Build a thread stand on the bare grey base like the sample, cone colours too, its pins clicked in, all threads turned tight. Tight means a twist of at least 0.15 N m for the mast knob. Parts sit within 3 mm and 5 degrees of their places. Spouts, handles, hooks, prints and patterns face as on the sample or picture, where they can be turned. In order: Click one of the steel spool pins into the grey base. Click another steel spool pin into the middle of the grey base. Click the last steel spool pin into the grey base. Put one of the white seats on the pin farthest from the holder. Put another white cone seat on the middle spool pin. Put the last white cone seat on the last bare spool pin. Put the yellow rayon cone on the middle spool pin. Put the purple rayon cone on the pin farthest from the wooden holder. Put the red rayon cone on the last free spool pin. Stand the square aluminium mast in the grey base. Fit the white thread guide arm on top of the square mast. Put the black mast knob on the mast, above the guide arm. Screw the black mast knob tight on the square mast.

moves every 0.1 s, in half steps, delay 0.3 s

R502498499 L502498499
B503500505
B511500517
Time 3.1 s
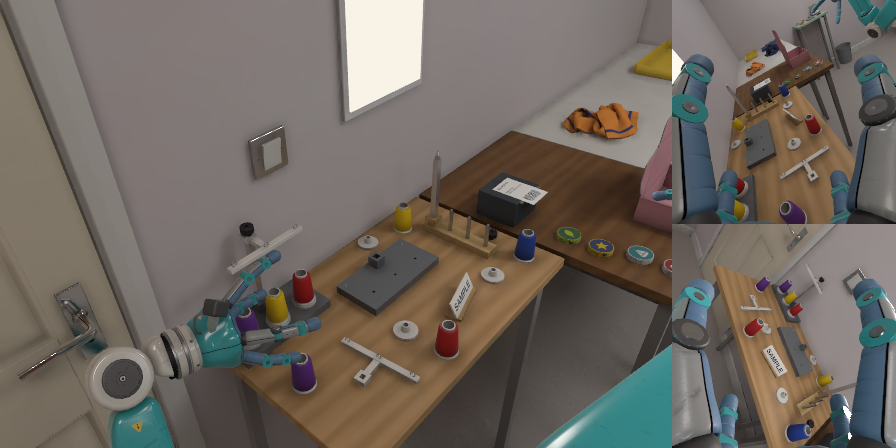C535 R630619418404526499499498600126t500427623i572500623m500572623r428500623e696672395 L477619379581512557557466425126t500573623i573500623m500427623r427500623e461663305

R496498501 L498498501 B521501536
L494500500 B530502552
B536502563
R498498501 L499498498 B540504566
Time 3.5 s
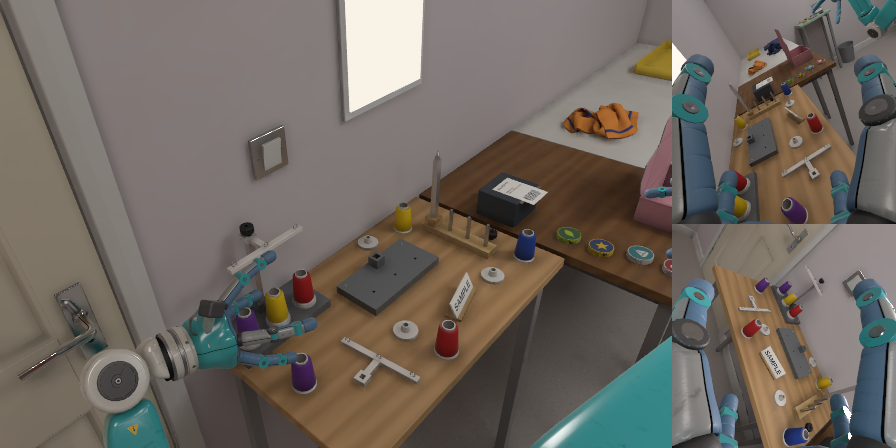C535 R626619421404526497496498600126t500427623i572500623m500572623r428500623e694672398 L474619378580512559559467427126t500573623i573500623m500427623r427500623e460663305

B540505564
B537506554
B531507537
R504498499 L503496501 B523509516
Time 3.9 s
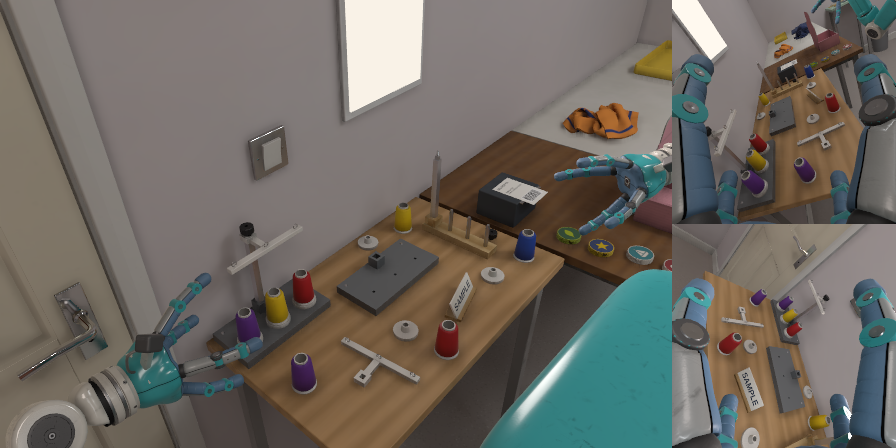C535 R595619440406526478476498597126t500427623i572500623m500572623r428500623e669672428 L455619367566512574573467440126t500573623i573500623m500427623r427500623e456663294

R506498498 L503496503 B513510498
L506496500
hold
hold
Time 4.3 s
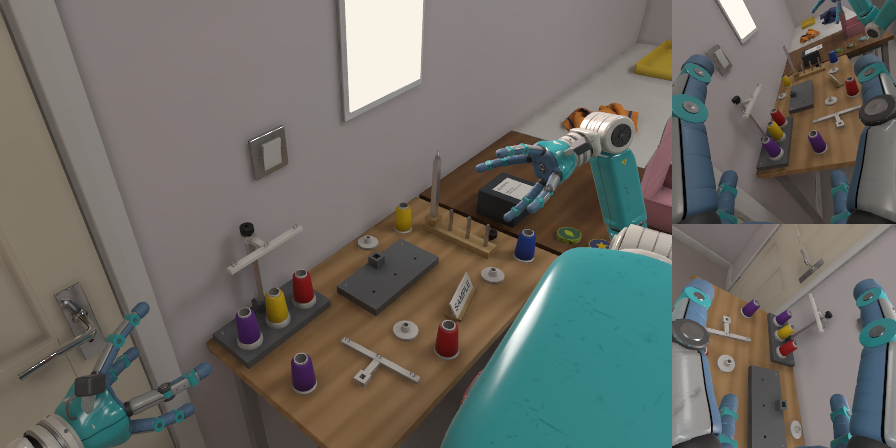C535 R570620451410527464462498593126t500427623i572500623m500572623r428500623e642672452 L442619359555512583581466451126t500573623i573500623m500427623r427500623e455663283

hold
hold
hold
hold
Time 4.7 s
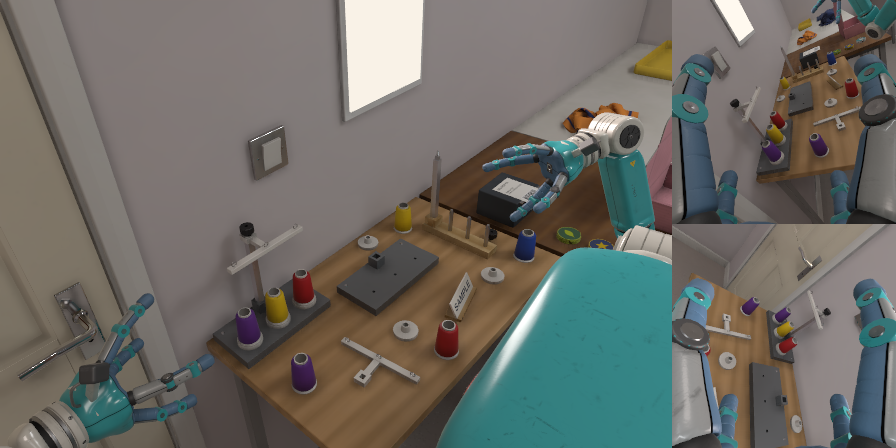C535 R573619450409526467465498594126t500427623i572500623m500572623r428500623e644672450 L443619362557512581579466449126t500573623i573500623m500427623r427500623e453663287

hold
R503508512501502491500t500505500i495500500m500495500r505500500 B500500500
R506522526503504481500t500512500i488500500m500488500r512500500
R508534538505506474500
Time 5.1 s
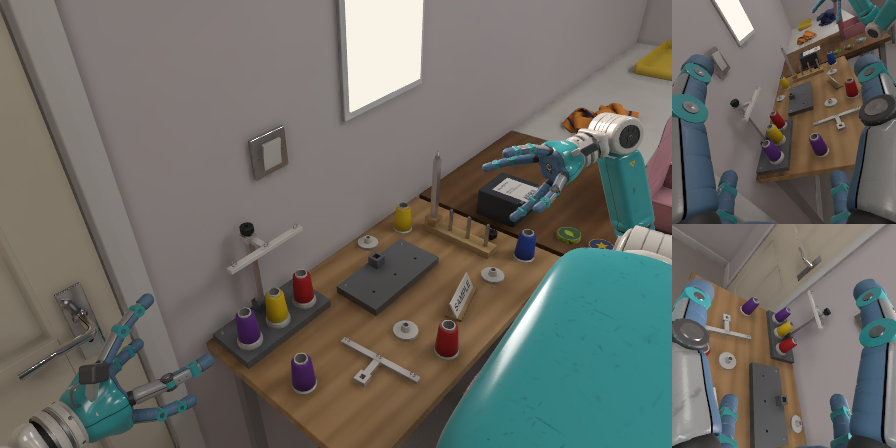C535 R573619450409526467465498594126t500427623i572500623m500572623r428500623e644672450 L443619362557512581579466449126t500573623i573500623m500427623r427500623e453663287

R506540549507508469500t500510499i490500499m500490499r510500499
R508542553508508465500t500507499i490500499m500490499r510500499
R510544552508508465500t500506500i489500500m500489500r511500500
R510544552506508465500t500505500i488500500m500488500r512500500e539450506
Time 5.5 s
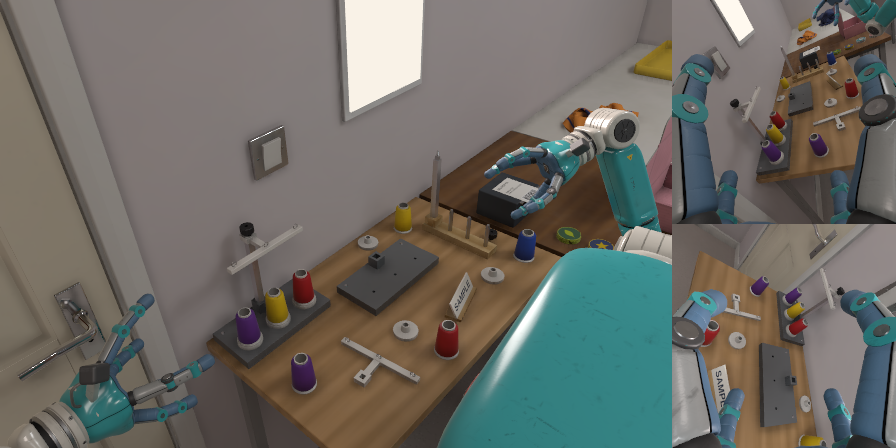C535 R575625456413540470468501595110t500438623i561500624m500561624r439500624e646669451 L443619362557512581579466449126t500573623i573500623m500427623r427500623e453663286

R507544551506508465500t500506500i487500500m500487500r513500500e543442505
R507544551508508467500t500507500i488500500m500488500r512500500e524446512
R508544553508508467500t500508500i488500500m500488500r512500500e514454514
R508544553508508465500t500508500i488500500m500488500r512500500e520440513
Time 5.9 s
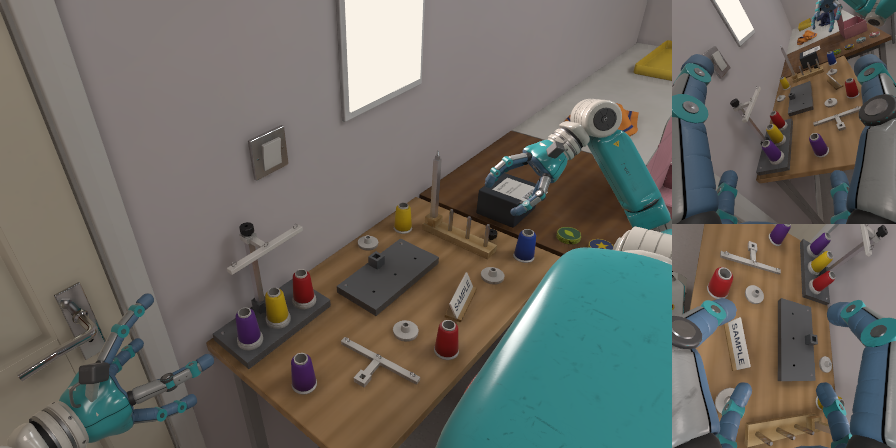C535 R576636468425562477474504596090t500446623i549500623m500549623r451500623e652660454 L443619362557512581579466449126t500573623i573500623m500427623r427500623e453663286

R509544550508508465500t500508500i488500500m500488500r512500500e520434512
R509544550508508467500t500510500i488500500m500488500r512500500e506444515
R508544553508508467500t500512500i495500500m500495500r505500500
R505544552508508465500t500512500i495500500m500495500r505500500
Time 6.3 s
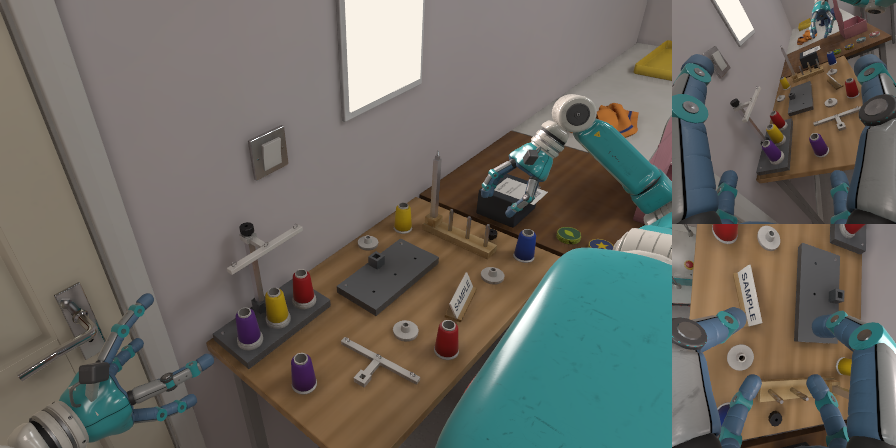C535 R578646480443580485480505598068t500455623i536500623m500536623r464500623e657648456 L443619362557512581579466449126t500573623i573500623m500427623r427500623e453663287

R505542552508508465500t500512500i497500500m500497500r503500500
R507544551506508467500t500503499i491500498m500491498r509500498
R507544551506508467500t500513495i477500490m500477490r523500490
R507546545508508467500t500502499i497500499m500497499r503500499
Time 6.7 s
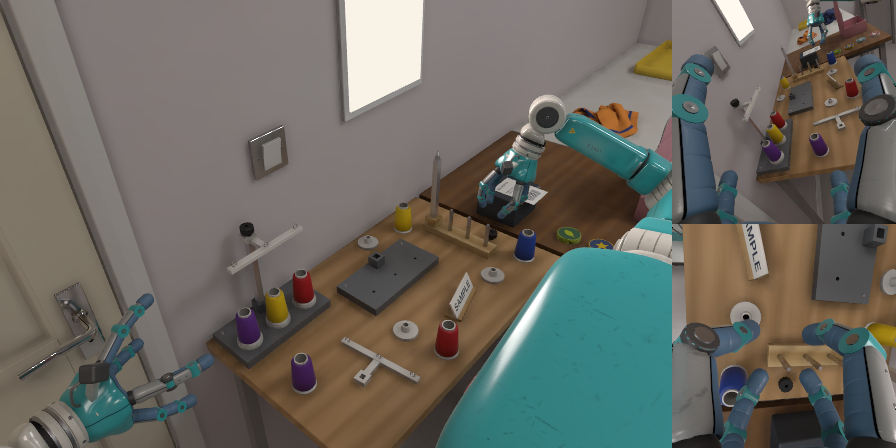C535 R580656491465593492487504599046t500468623i528500623m500528623r472500623e656636460 L443619362557512581579466449126t500573623i573500623m500427623r427500623e453663287

R505546535508508467500t500511497i489500495m500489495r511500495
R504542520505506474500t500497503i512500505m500512505r488500505
R501532508503504481500
R500518500
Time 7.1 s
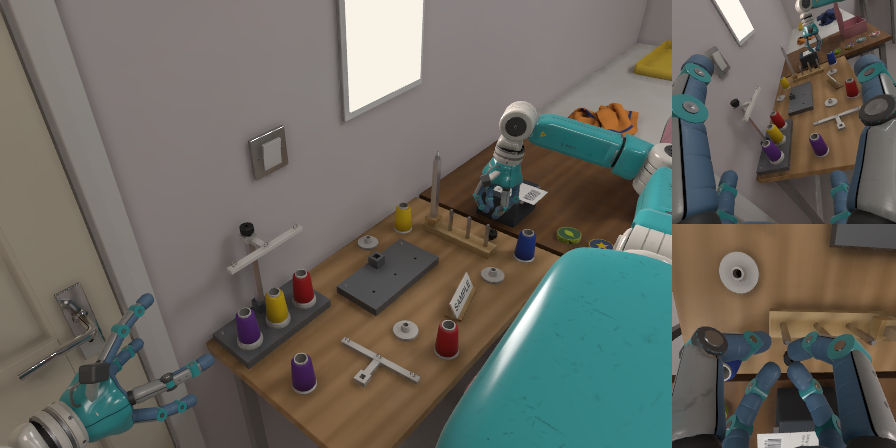C535 R582667502489599498494502600024t500477621i515500619m500515619r485500619e650627466 L443619362557512581579466449126t500573623i573500623m500427623r427500623e453663287

R499504498501500497500
R501498497
hold
hold
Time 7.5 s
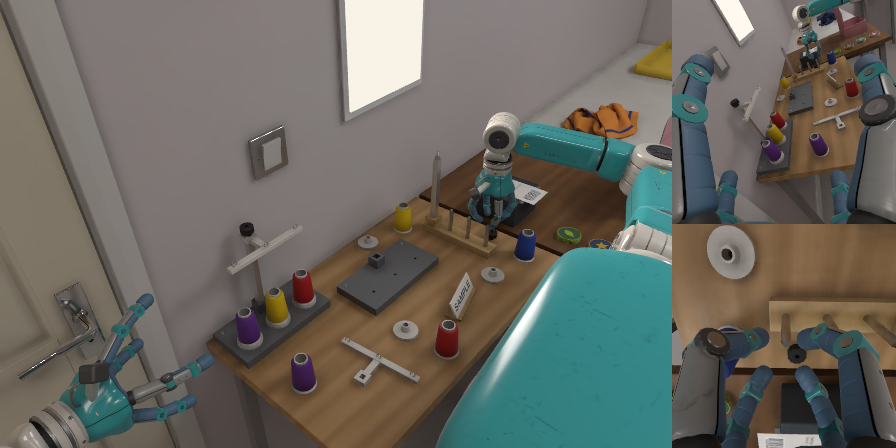C535 R582673504500600500497500600036t500475623i524500623m500524623r476500623e645628469 L443619362557512581579466449126t500573623i573500623m500427623r427500623e453663286

hold
R502496499
hold
R502496499
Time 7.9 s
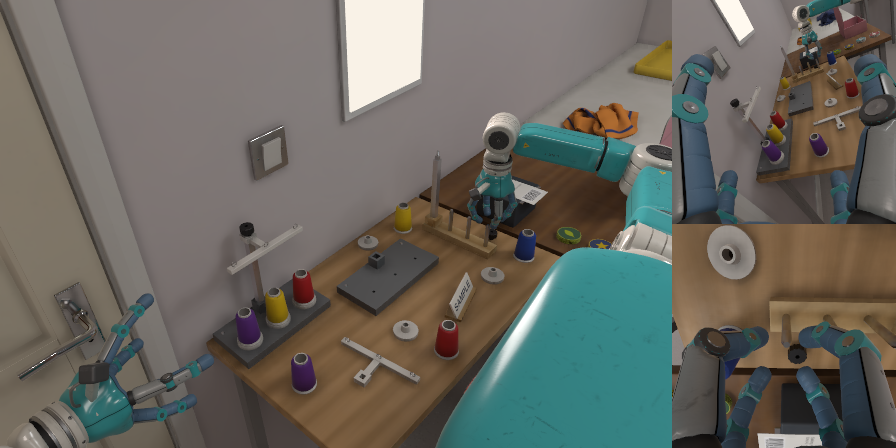C535 R582673504500600500497500600037t500474623i525500623m500525623r475500623e645628469 L443619362557512581579466449126t500573623i573500623m500427623r427500623e453663287

hold
hold
hold
R497506497t500505500i495500500m500495500r505500500
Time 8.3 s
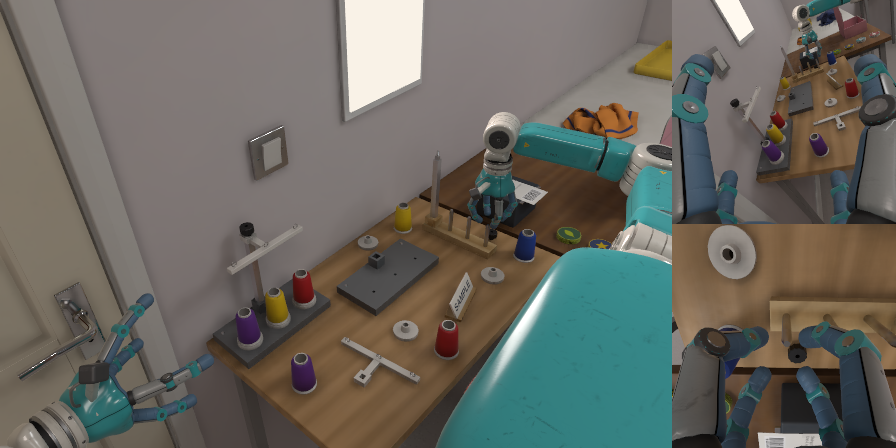C535 R582673504500600500497500600037t500474623i525500623m500525623r475500623e645628469 L443619362557512581579466449126t500573623i573500623m500427623r427500623e453663287

R492516497
R495522498t500505500i495500500m500495500r505500500
R497524499t500505500i494500500m500494500r506500500
R500524500t500505500i495500500m500495500r505500500
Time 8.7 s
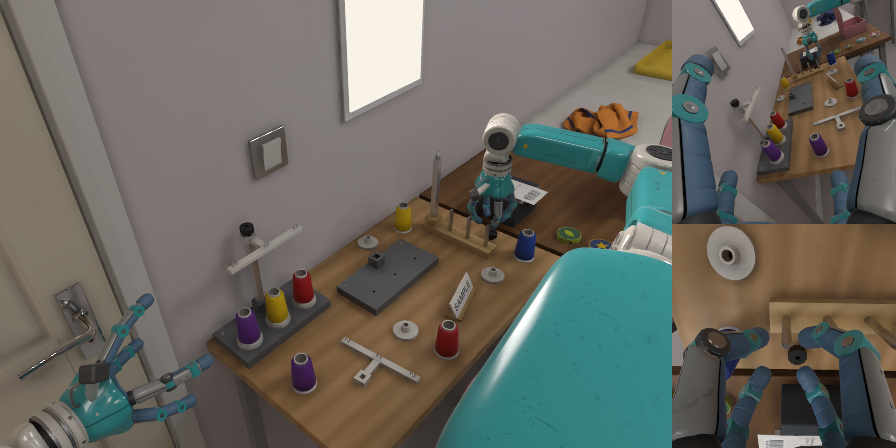C535 R582674504500600500497500600034t500476623i523500623m500523623r477500623e645628469 L443619362557512581579466449126t500573623i573500623m500427623r427500623e453663287

R502518499t500505500i494500500m500494500r506500500
R502508499t500505500i494500500m500494500r506500500
Rt500505500i494500500m500494500r506500500
Rt500505500i494500500m500494500r506500500
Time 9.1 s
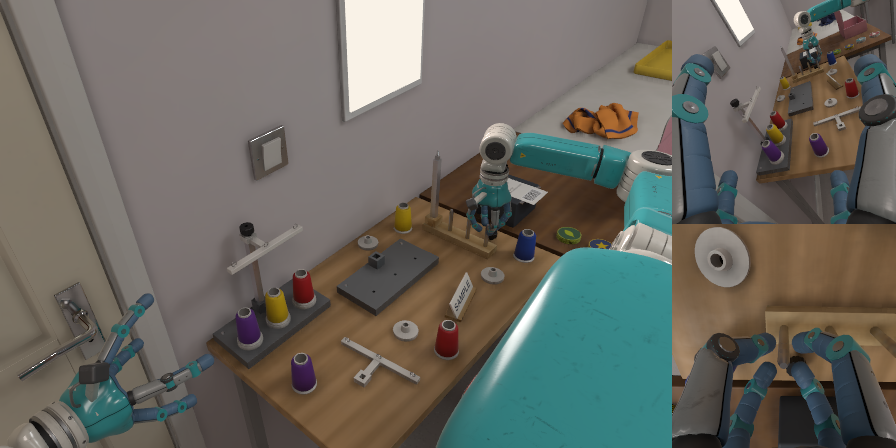C535 R581679504500600500497500600021t500483623i517500623m500517623r483500623e644631469 L443619362557512581579466449126t500573623i573500623m500427623r427500623e453663287

Rt500505500i494500500m500494500r506500500
Rt500505500i494500500m500494500r506500500
Ri498500499m500498499r502500499
Rt500513492i480500487m500480487r520500487
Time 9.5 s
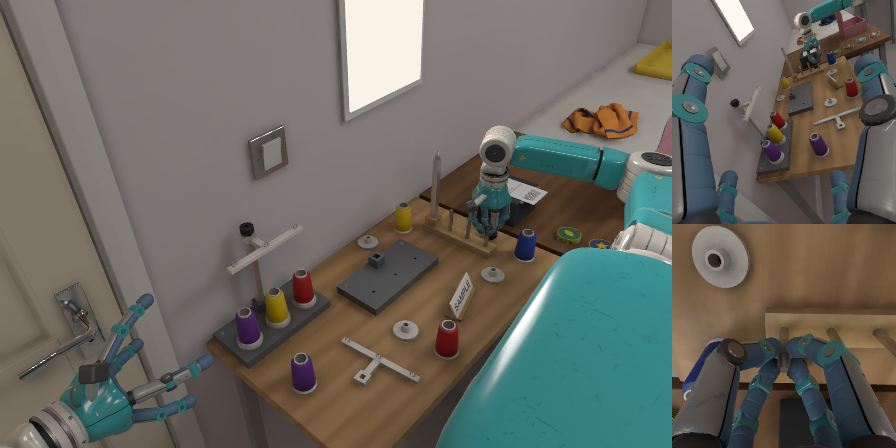C535 R581680504500600500497500600010t500488623i511500624m500511624r489500624e644632469 L443619362557512581579466449126t500573623i573500623m500427623r427500623e453663287

R502496499t500524481i466500469m500465469r535500469
R500478500t500531471i459500454m500459454r541500454
R497458499t500530473i460500456m500460456r540500456
R481442495t500529474i461500458
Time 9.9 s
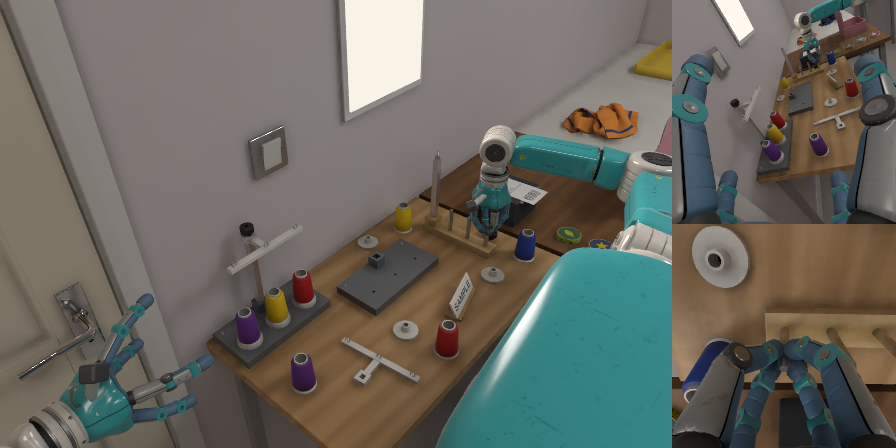C535 R581680504500600500497500600005t500491624i509500624m500509624r491500624e644632469 L443619362557512581579466449126t500573623i573500623m500427623r427500623e453663287

R460440490
R430462485e443502525
R403486478e422504531
R389496475e410506529
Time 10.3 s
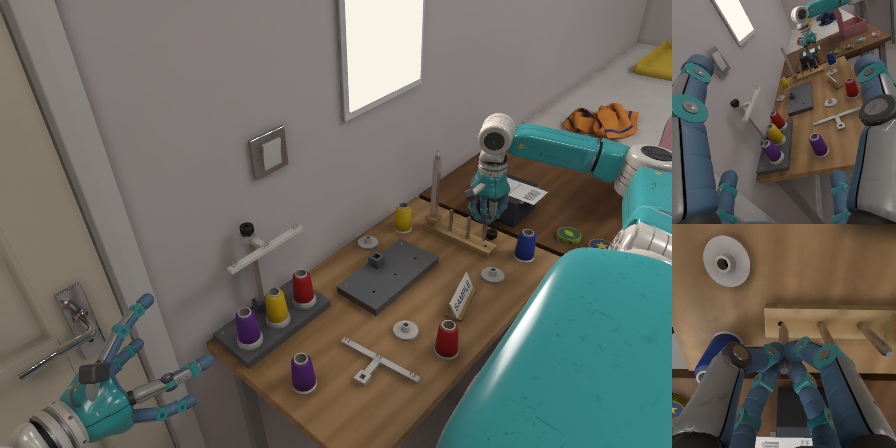C535 R578671503500600500497500600003t500492622i508500623m500508623r492500623e643629470 L443619362557512581579466449126t500573623i573500623m500427623r427500623e453663287

R389498475e406504524
R392498476e401508517
R399504478e412500511
R430520485
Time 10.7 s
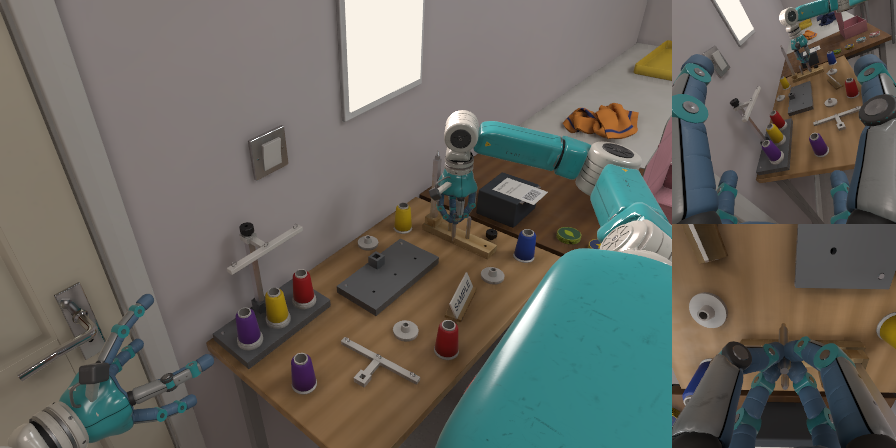C535 R557668499500600500497500600003t500492622i508500623m500508623r492500623e627630476 L443619362557512581579466449126t500573623i573500623m500427623r427500623e453663287

R464532491
R490524495501500502500
hold
hold
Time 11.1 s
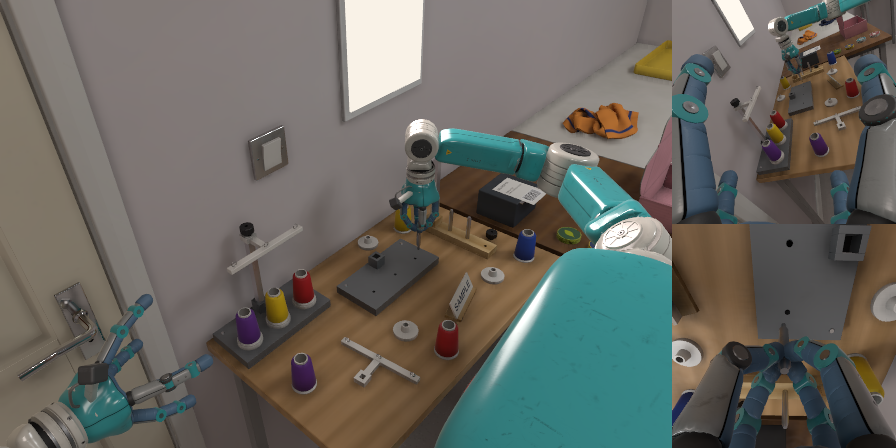C535 R539672495500600500497501600003t500492622i508500623m500508623r492500623e609630479 L442619362557512581579466449126t500573623i573500623m500427623r427500623e453663287

hold
R500502500503500501500
R499508498504500500500
R501510497
R502510499
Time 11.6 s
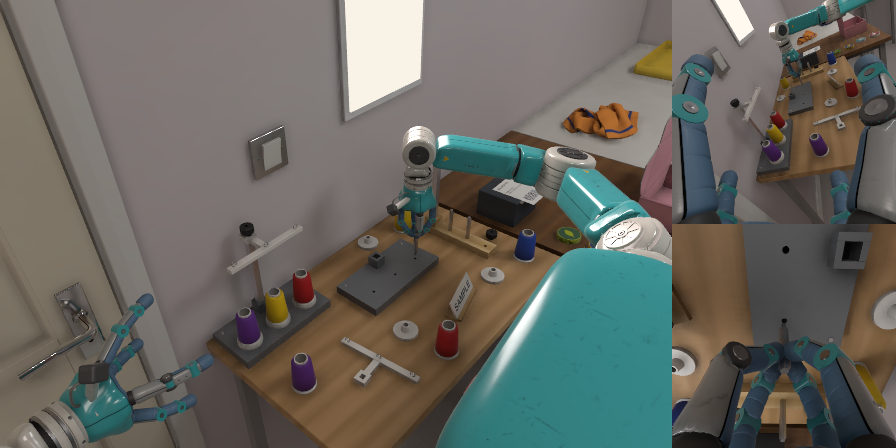C535 R538674495500600500497500600003t500492622i508500623m500508623r492500623e608632479 L443619362557512581579466449126t500573623i573500623m500427623r427500623e453663287

R502514499
R502516499
R502518499
R501522497
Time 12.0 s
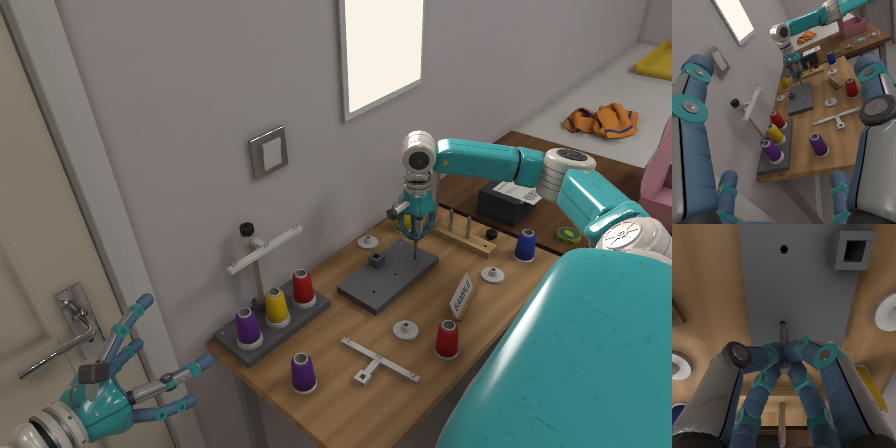C535 R538677495500600502497498600003t500492622i508500623m500508623r492500623e608633478 L443619362557512581579466449126t500573623i573500623m500427623r427500623e453663287

R501524497
R502526499t500528475i461501458r539501458
R502522499
R504520499
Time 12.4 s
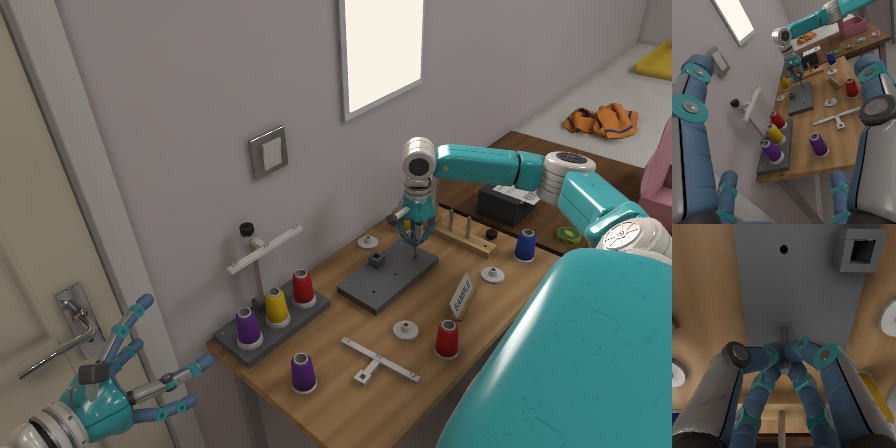C535 R538680495499600502497498600003t500492622i508500622m500508623r492500622e608635478 L443619362557512581579466449126t500573623i573500623m500427623r427500623e453663287

R502512499
R502502499
R502500499
hold
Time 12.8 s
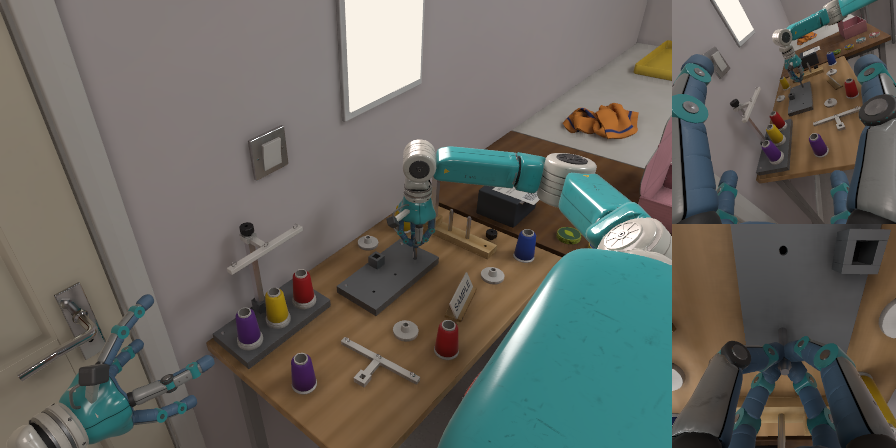C535 R538681495499600503497497600003t500492622i508500622m500508622r492500622e609635478 L443619361557512581579467449126t500573623i573500623m500427623r427500623e453663287

hold
R501500497t500516489i475500482m500475482r525500482
R501498497t500500499i499500500m500499500r501500500
Rt500499500i501500500m500501500r499500500
R502498499t500498500i502500500m500502500r498500500
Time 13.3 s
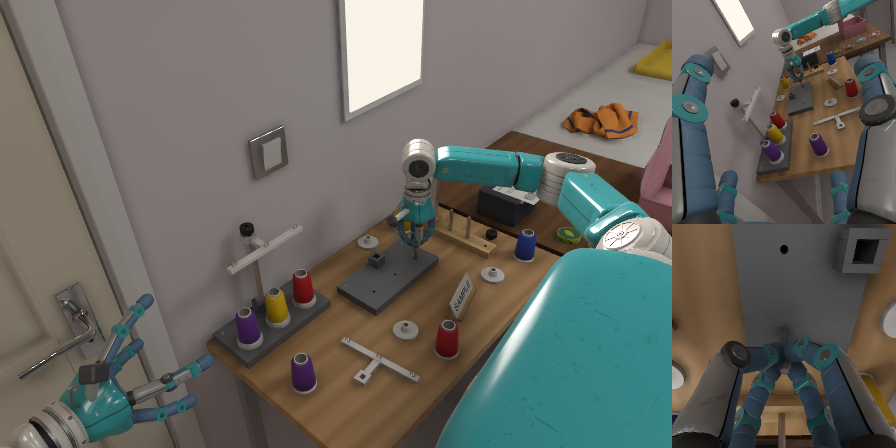C535 R538681495500600502497498600003t500492622i508500622m500508623r492500622e608635478 L443619362557512581579466449126t500573623i573500623m500427623r427500623e453663287

R502494499t500497500i503500499m500503499r497500499
R502486499t500492500i509500499m500509499r492500499
R501466497t500485500i517500499m500516499r485500499
R504448499t500488500i513500500m500513500r487500500
R518438508t500492501i509500501r491500501
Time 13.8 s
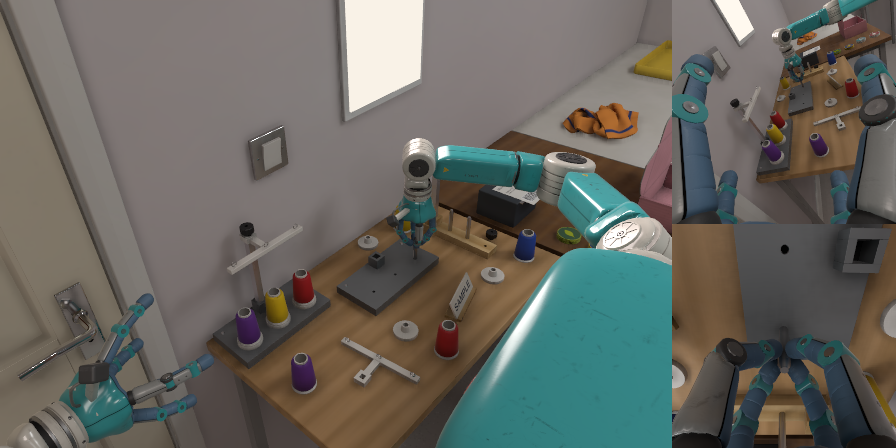C535 R538680495500600502497498600010t500488622i512500623m500512623r488500623e608635478 L443619362557512581579466449126t500573623i573500623m500427623r427500623e453663287

R538440520i503500501m500503501
R562460532498500501500
R581484541
R589494547
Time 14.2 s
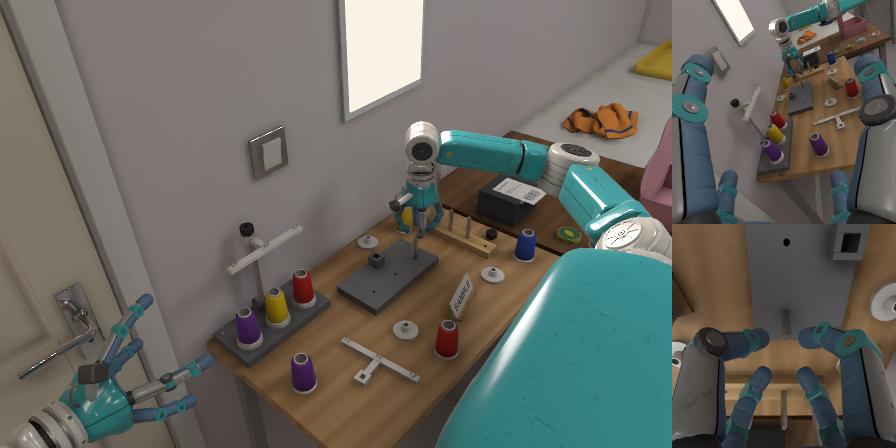C535 R541670496500600502497498600036t500475623i525500623m500525623r476500623e609630479 L443619362557512581579466449126t500573623i573500623m500427623r427500623e453663287

R589496547
R589500545499500498500
R581508541
R554520528
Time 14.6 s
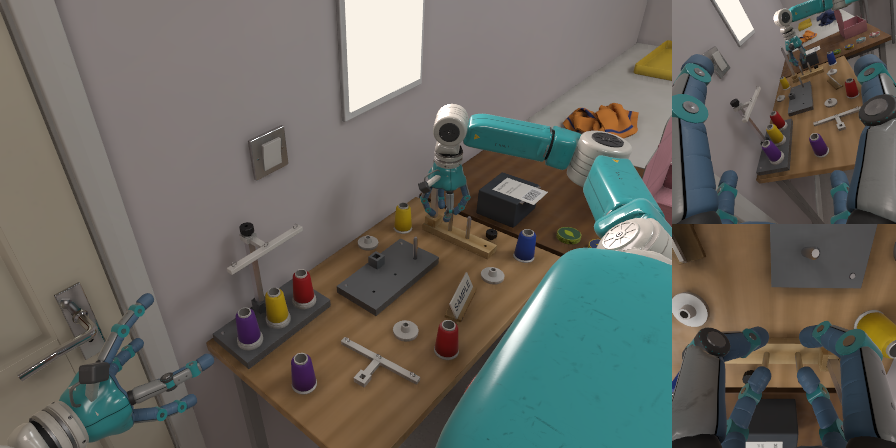C535 R557666505499600501497499600037t500475623i525500623m500525623r475500623e622624478 L443619362557512581579466449126t500573623i573500623m500427623r427500623e453663287

R527528513
R509520505
R503508501500500500500
hold
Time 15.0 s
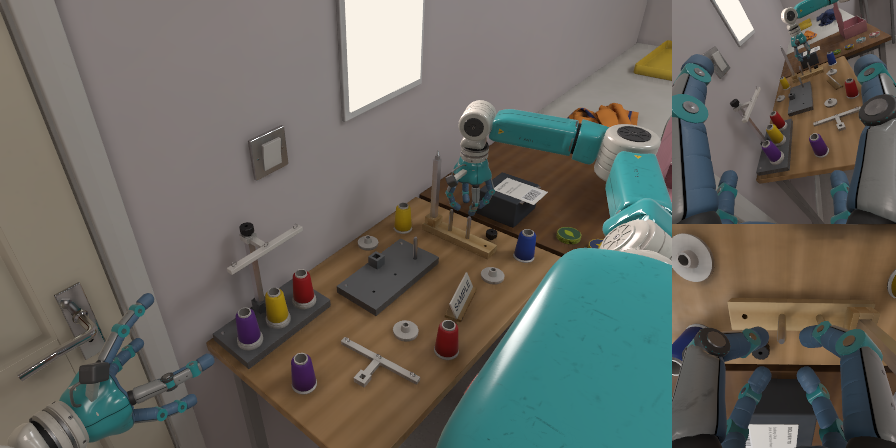C535 R571670512500600500497500600037t500475623i525500623m500525623r475500623e633620474 L443619362557512581579466449126t500573623i573500623m500427623r427500623e453663287

hold
R501508497t500505500i496500500m500496500r504500500
R500518496i495500500m500495500r505500500
R500526496498500501500t500505500i495500500m500495500
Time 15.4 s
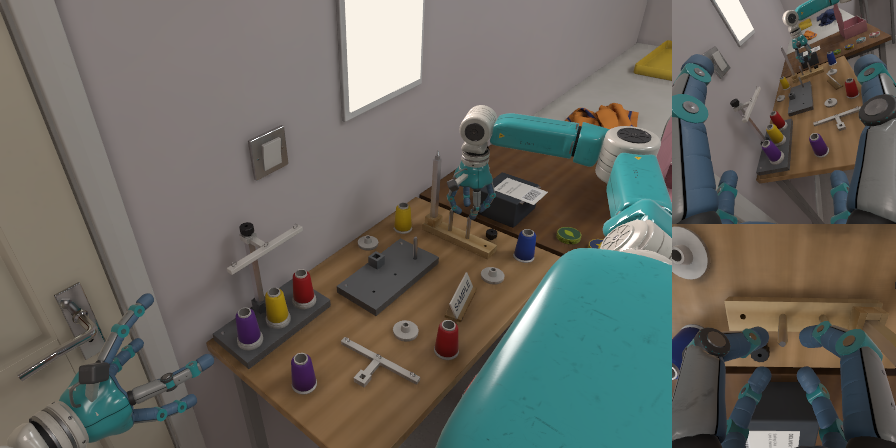C535 R572672513500600500497500600037t500475623i525500623m500525623r475500623e633621474 L443619362557512581579466449126t500573623i573500623m500427623r427500623e453663287

R499528498t500505500i495500500m500495500r505500500
R502526499t500505500i495500500m500495500r505500500
R502520499t500505500i495500500m500495500r505500500
R502510499t500505500i495500500m500494500r505500500
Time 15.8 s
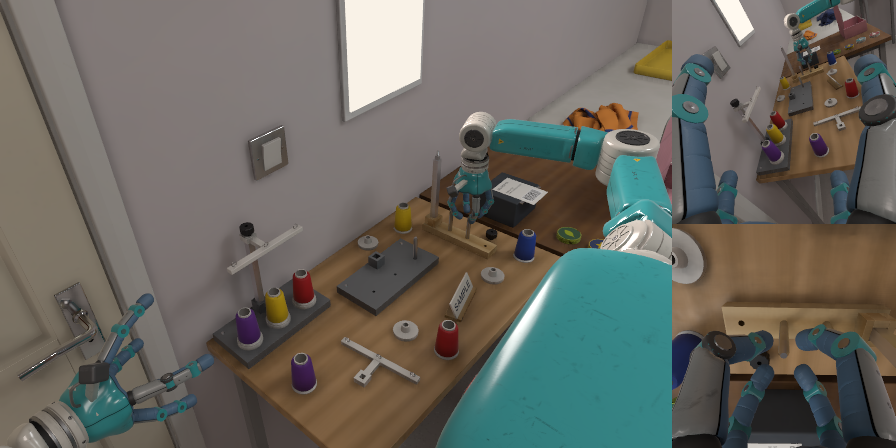C535 R572676512500600500497500600028t500480623i521500623m500521623r479500623e634623474 L443619362557512581579466449126t500573623i573500623m500427623r427500623e453663287

Rt500505500i495500500m500494500r505500500
Rt500505500i495500500m500494500r505500500
Rt500505500i495500500m500494500r505500500
Rt500505500i494500500m500494500r506500500
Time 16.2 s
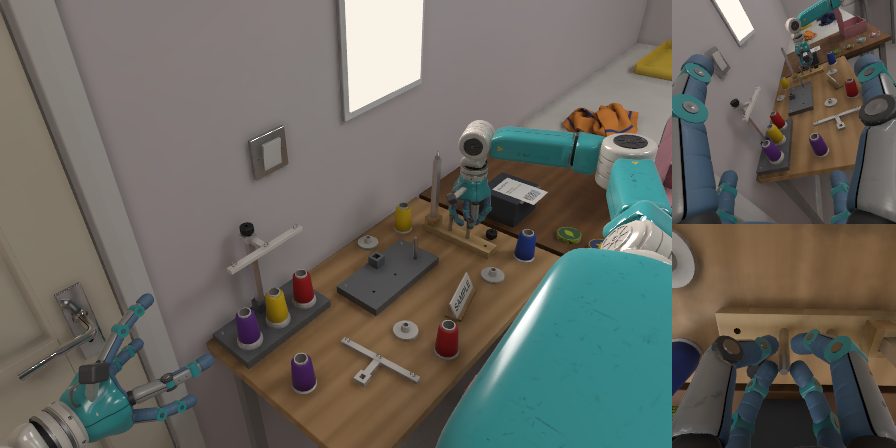C535 R572681512500600500497500600016t500486623i516500623m500515624r484500623e634625474 L443619362557512581579466449126t500573623i573500623m500427623r427500623e453663287

R501494497t500505500i494500500m500494500r506500500
R499480498t500500499i494500500m500499499r501500500
R499462498t500507496i491500495m500488494r510500495
R495444493t500520486i474500480m500471478r528500479
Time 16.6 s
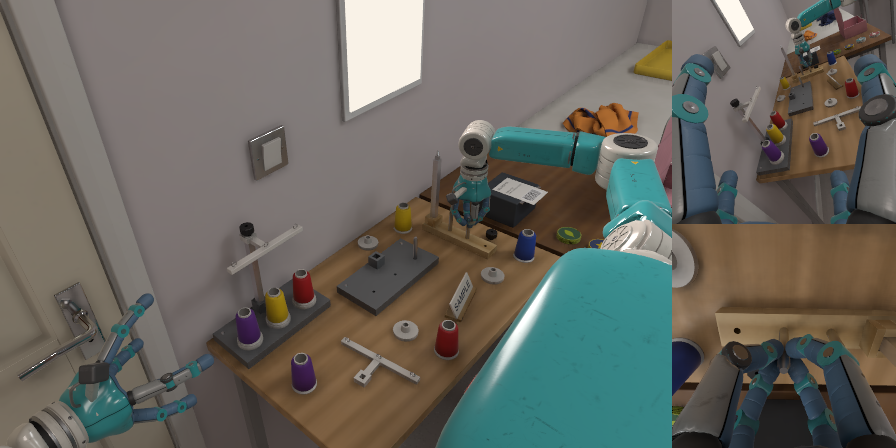C535 R572680512500600500497500600007t500490624i511500624m500511625r489500624e634625474 L443619362557512581579466449126t500573623i573500623m500427623r427500623e453663287

R486436482t500530477i463500463m500460462r539500462
R467456455t500525482i469500472m500465470r534500470
R449482430t500524483i470500474m500466471r534500471
R436496420t500523483i471500476
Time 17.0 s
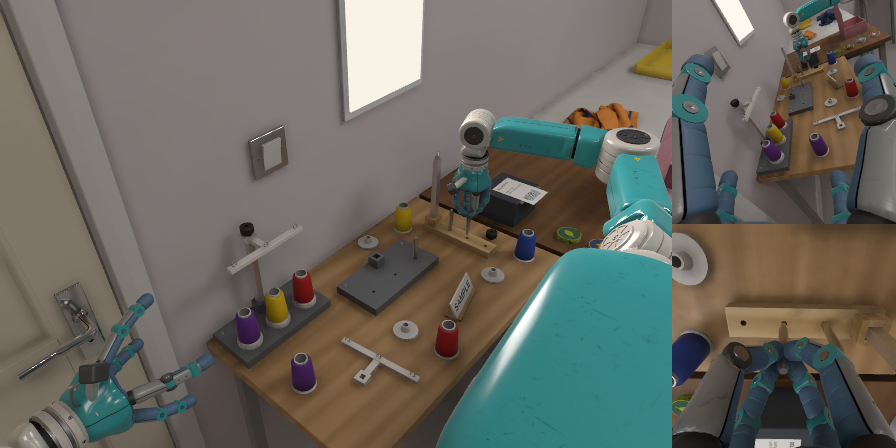C535 R571672511500600500497500600004t500492623i508500623m500509624r490500624e633622474 L443619362557512581579466449126t500573623i573500623m500427623r427500623e453663287

R431498422r535500470
R423498431
R417496442
R411496453
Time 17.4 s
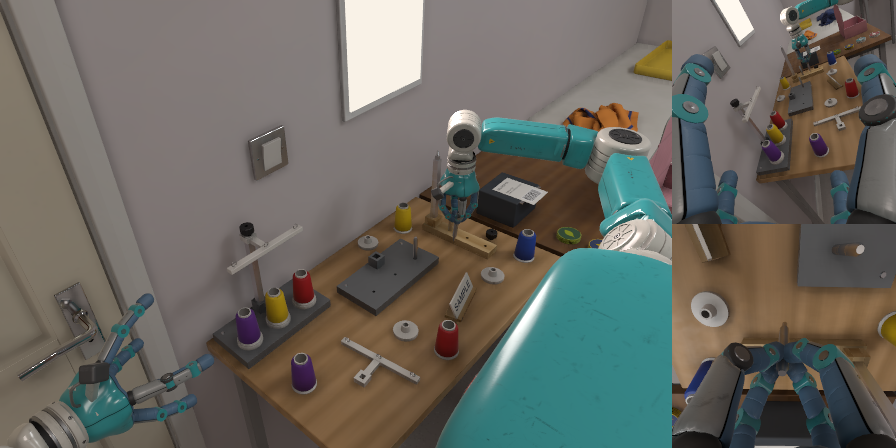C535 R559668497500600500497500600003t500492623i507500622m500509623r490500624e630622476 L443619362557512581579466449126t500573623i573500623m500427623r427500623e453663287

R406498464e406516507
R407502470e406502502
R413506476
R442520484
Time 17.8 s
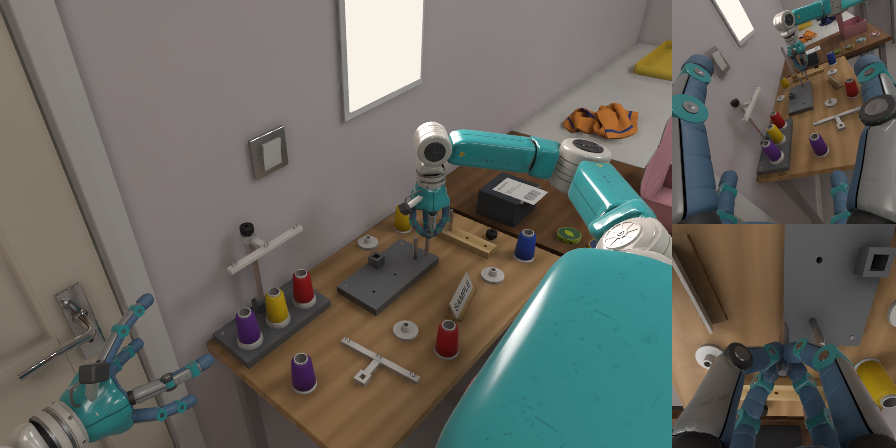C535 R541668486500600500497500600003t500492623i507500622m500509623r490500624e614628479 L443619362557512581579466449126t500573623i573500623m500427623r427500623e453663287

R473530491
R495522498m499466471
Rt499523483m499466471
Rt499523483m498466471
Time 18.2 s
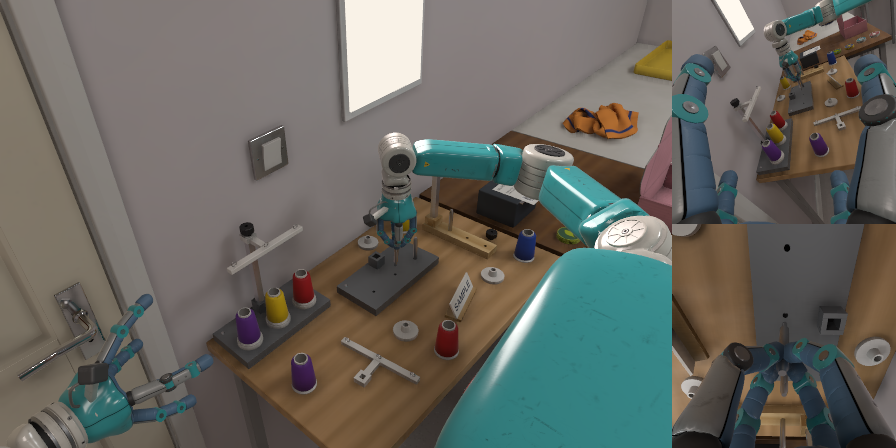C535 R525672482500600499497501600003t500492623i507500622m500509623r490500624e597630478 L443619362557512581579466449126t500573623i573500623m500427623r427500623e453663287

Rt499523483m498466471
R502498499502500499500t499523483m498466471
R499504498504500494500t499523483i472500476m498466471r535500469
R499508498505500491500t499523483m498466471
R500510500503500492500t499523483m498466471
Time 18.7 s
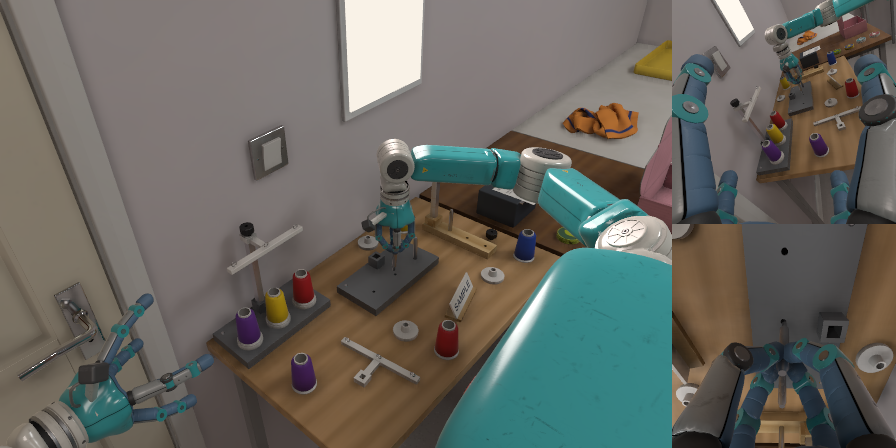C535 R525674482500600499497501600003t500492623i507500622m500509623r490500624e596631478 L443619362557512581579466449126t500573623i573500623m500427623r427500623e453663287

R502512499t499523483m498466471
R501514497t499523483i472500477m498466471
R504516499t499523483m498466471
R502518499t499523483m497466471
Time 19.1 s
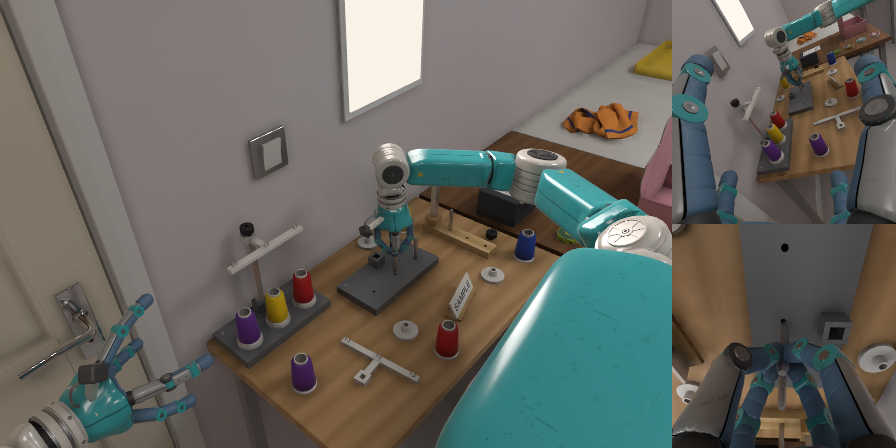C535 R525676482505600502497498600003t500492623i507500622m500509624r490500624e594632478 L443619362557512581579466449126t500573623i573500623m500427623r427500623e453663287

R502522499t499523483m497466471
R501524497t499526480i468500472m498463466r538500464
R502526499t499528477i466500467m498460460r540500458
R502522499t499530474i463500462m498458455r542500453
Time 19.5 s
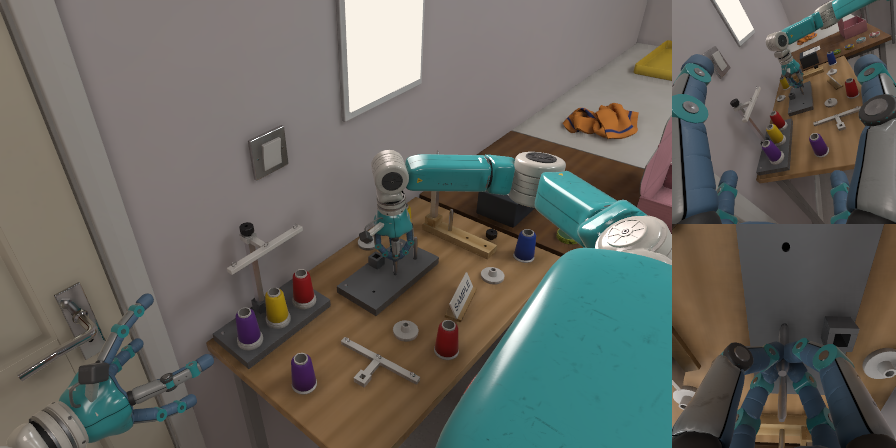C535 R525680482505600502497498600003t500492623i507500622m500509623r490500623e594633478 L443619362557512581579466449126t500573623i573500623m500427623r427500623e453663287

Rt500530473i463500459r542500456
R504512500
R504502500m500459455
R502500499
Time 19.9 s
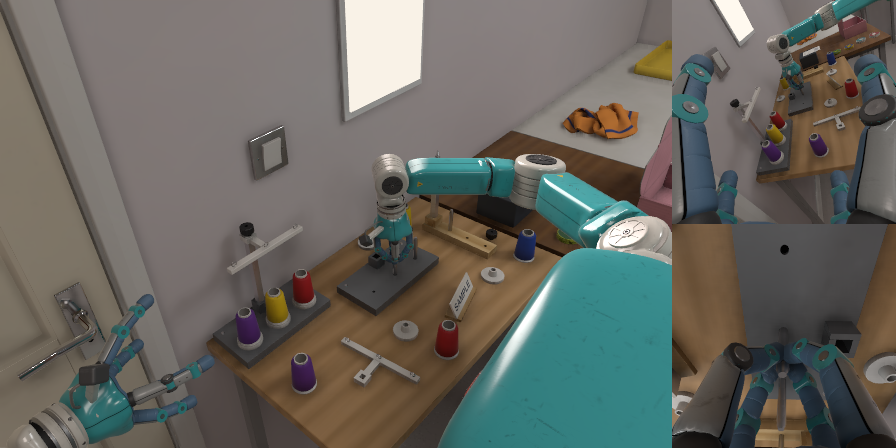C535 R525681481505600503497497600002t500493622i506500622m500509623r490500623e594634477 L443619361557512581579467449126t500573623i573500623m500427623r427500623e453663287

hold
hold
R502498499t500517489i477500483m500474482r526500482
R502496499t500499500i499500500m500499500r501500500
Rt500499500i501500500m500501500r499500500
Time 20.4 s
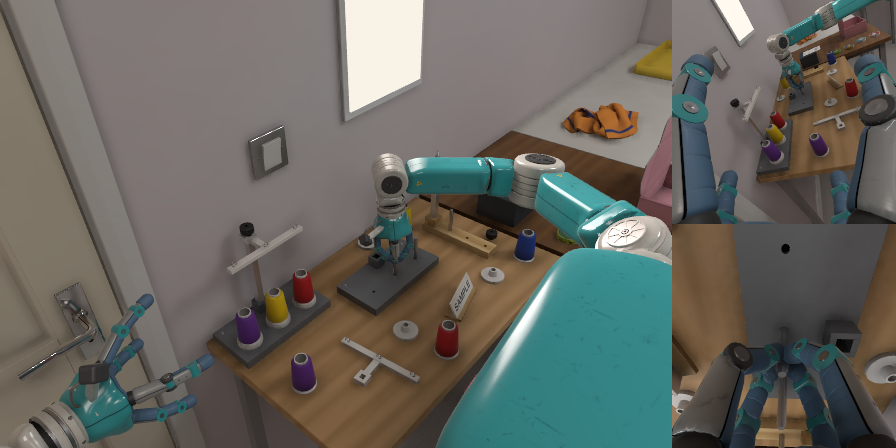C535 R525681481505600502497498600002t500493622i506500621m500509623r490500623e594634477 L443619362557512581579466449126t500573623i573500623m500427623r427500623e453663287

Rt500498500i502500500m500502500r498500500
R502494499t500497499i503500499m500503499r497500499
R502484499t500492500i508500500m500508499r493500499
R499462498t500483500i518500500m500517499r486500499
R502442499t500487501i515500501m500513500r488500500e500466504
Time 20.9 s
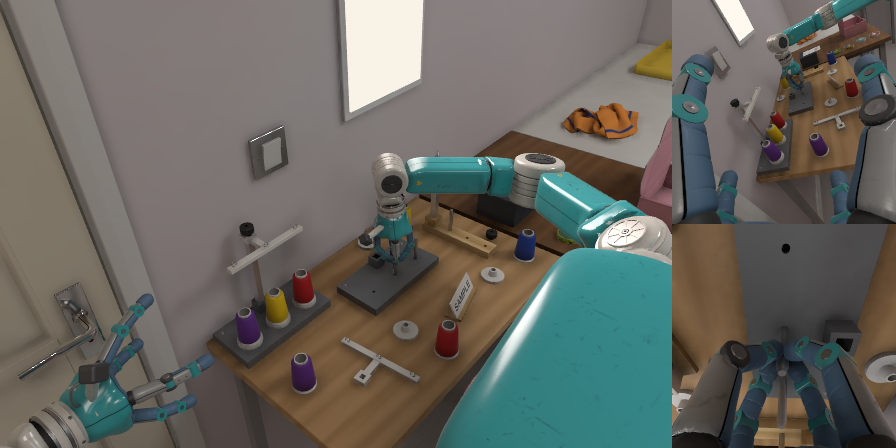C535 R525681481505600502497498600008t500490623i509500622m500511624r487500624e594634477 L443619362557512581579466449126t500573623i573500623m500427623r427500623e453663287

R524436512499500503500r492500500e527450509
R553444526t500498500m500503500e558458510
R580466539499500503500
R593488549
